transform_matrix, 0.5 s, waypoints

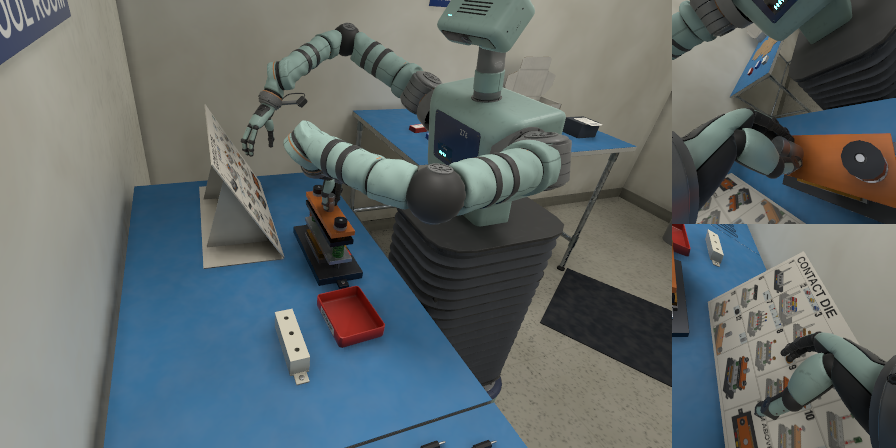R 550 -264 189, 0 0 -100, 82 57 0, 70, tips 12 -2 104, 20 80 105, 6 81 105. L 437 4 150, 0 0 -100, 71 70 -1, 18, tips 14 -24 104, 20 -55 105, 5 -55 105. Base. Camera 732 786 619, -32 -78 -53, -94 33 7
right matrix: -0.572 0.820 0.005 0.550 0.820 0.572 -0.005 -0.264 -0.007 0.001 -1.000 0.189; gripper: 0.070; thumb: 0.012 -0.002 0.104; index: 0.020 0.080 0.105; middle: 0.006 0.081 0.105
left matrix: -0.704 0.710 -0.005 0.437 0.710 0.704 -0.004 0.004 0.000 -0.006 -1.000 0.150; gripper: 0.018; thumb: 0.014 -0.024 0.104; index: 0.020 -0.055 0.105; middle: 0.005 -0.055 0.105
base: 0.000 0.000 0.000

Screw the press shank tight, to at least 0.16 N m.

right matrix: -0.572 0.820 0.005 0.549 0.820 0.572 -0.005 -0.264 -0.007 0.002 -1.000 0.189; index: 0.020 0.081 0.105
left matrix: -0.652 0.758 -0.007 0.436 0.758 0.652 0.006 0.003 0.009 -0.002 -1.000 0.150; gripper: 0.028; thumb: 0.013 -0.018 0.105; index: 0.020 -0.061 0.105; middle: 0.005 -0.061 0.106
base: 0.000 0.000 -0.001
